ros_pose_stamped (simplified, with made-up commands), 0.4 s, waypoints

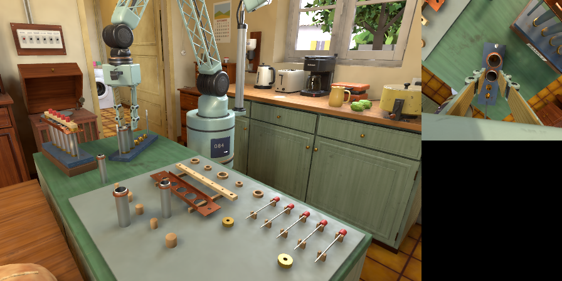R 253 -508 132, -1 0 -100, -61 -80 0, 39. Base. Camera 1318 -637 426, -85 41 -34, 44 90 0
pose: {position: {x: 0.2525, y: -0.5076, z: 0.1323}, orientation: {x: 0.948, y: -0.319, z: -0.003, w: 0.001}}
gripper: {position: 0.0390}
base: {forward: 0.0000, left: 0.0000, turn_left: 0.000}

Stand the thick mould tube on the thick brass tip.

pose: {position: {x: 0.2518, y: -0.5076, z: 0.1323}, orientation: {x: 0.948, y: -0.319, z: -0.005, w: 0.001}}
gripper: {position: 0.0571}
base: {forward: 0.0000, left: 0.0001, turn_left: 0.000}
